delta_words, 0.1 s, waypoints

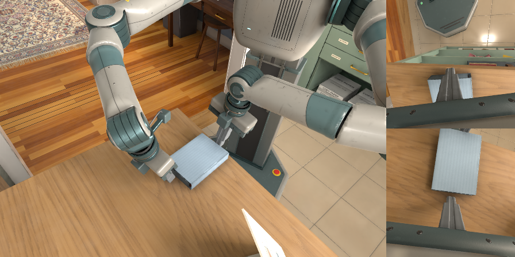R -35 643 429, 29 94 20, 70 -6 -71, 0. L 115 643 562, -12 99 12, 71 17 -68, 0. Base. Camera 669, 4 72 69, 100 -5 0

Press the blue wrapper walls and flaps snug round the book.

R left 1 tipaway 0 L left 1
